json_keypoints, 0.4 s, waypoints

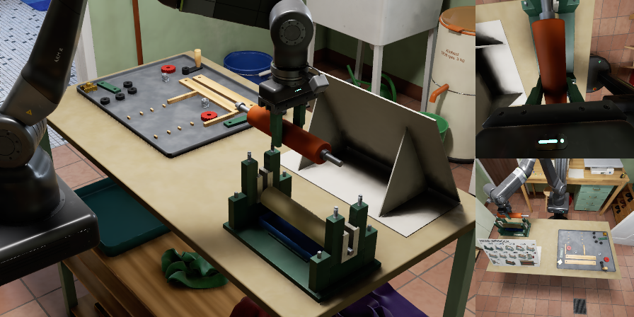R 471 -387 241, 0 0 -100, -100 -3 0, 43. Base. Camera -288 -1275 890, 50 70 -51, 81 -59 -1
{"arm": {"points": [471.6, -386.8, 360.7, 502.9, -385.6, 240.5, 439.4, -387.6, 240.8]}, "base": [0.0, 0.0, 0.000]}

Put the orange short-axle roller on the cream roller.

{"arm": {"points": [470.6, -436.8, 293.3, 496.9, -436.3, 173.2, 443.4, -437.9, 173.5]}, "base": [0.0, 0.1, 0.000]}
